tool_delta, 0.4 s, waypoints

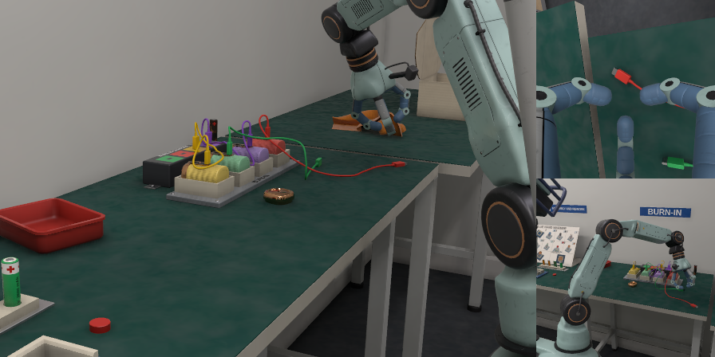R 260 292 1533, 43 88 21, -77 47 -42, 32, tips 0 -24 132, 21 12 133, -21 12 133. Base. Camera 381, 1 26 97, 100 -3 0

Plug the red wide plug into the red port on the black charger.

R498504557510495494499t500500500i499500500m501500500 B500500500
